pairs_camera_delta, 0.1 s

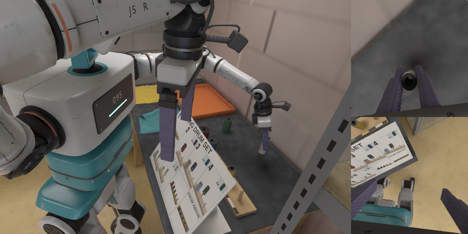R 5 33 451, -5 83 55, -29 52 -81, 128. L 397 125 942, 25 85 46, -29 52 -80, 24. Base. Camera 714, 5 -83 -55

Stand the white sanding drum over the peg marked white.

R: position x=+0 y=+0 z=+0 | L: position x=-27 y=+13 z=-40 rotation rx=-0.3 ry=+5.0 rz=+3.7 grip=-6 | base forward=+0 left=+0 turn_left=+0.0
